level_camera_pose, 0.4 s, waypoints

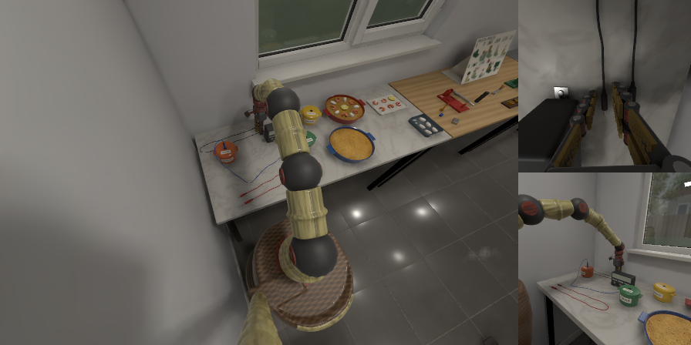R 7 867 821, 0 100 0, -44 0 90, 26. Camera 887, 0 86 50, 100 0 0
R502717455500600500456500590026

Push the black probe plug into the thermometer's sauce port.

R502718455501600500457500590016
